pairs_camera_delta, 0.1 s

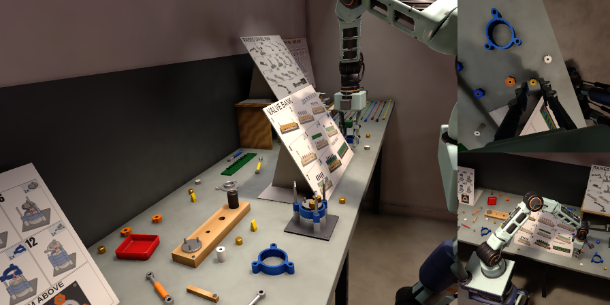R 457 -45 1135, 12 94 31, 75 12 -65, 29. Base. Camera 411, -12 -94 -31

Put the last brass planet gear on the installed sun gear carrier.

position x=+2 y=+11 z=+6 grip=+1 | base forward=+0 left=+0 turn_left=+0.0
